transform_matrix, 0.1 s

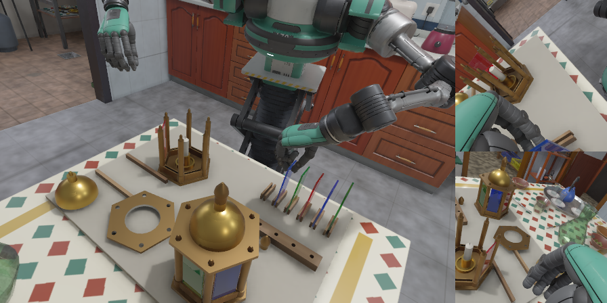R 453 -312 245, -2 27 -96, 89 44 10, 30, tips 15 24 124, 21 69 126, 4 69 125, -12 70 122, -28 72 109. L 500 162 132, 0 -1 -100, 18 98 -1, 1, tips 15 -37 124, 23 -53 125, 6 -53 125, -10 -40 66, -22 -39 60. Base. Camera 1015 194 515, -75 -28 -60, -41 91 10
right matrix: -0.447 0.894 -0.022 0.453 0.859 0.437 0.267 -0.312 0.248 0.100 -0.964 0.245; gripper: 0.030; thumb: 0.015 0.024 0.124; index: 0.021 0.069 0.126; middle: 0.004 0.069 0.125; ring: -0.012 0.070 0.122; little: -0.028 0.072 0.109
left matrix: -0.983 0.185 -0.004 0.500 0.185 0.983 -0.008 0.162 0.003 -0.009 -1.000 0.132; gripper: 0.001; thumb: 0.015 -0.037 0.124; index: 0.023 -0.053 0.125; middle: 0.006 -0.053 0.125; ring: -0.010 -0.040 0.066; little: -0.022 -0.039 0.060
base: 0.000 0.000 0.000

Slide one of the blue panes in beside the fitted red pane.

right matrix: -0.447 0.894 -0.022 0.453 0.859 0.437 0.267 -0.312 0.248 0.100 -0.963 0.245; thumb: 0.015 0.025 0.124; ring: -0.012 0.071 0.122
left matrix: -0.983 0.185 -0.004 0.499 0.185 0.983 -0.008 0.163 0.003 -0.009 -1.000 0.135; gripper: 0.000; thumb: 0.017 -0.056 0.118; index: 0.022 -0.048 0.122; middle: 0.005 -0.045 0.121; ring: -0.010 -0.040 0.063; little: -0.021 -0.039 0.058
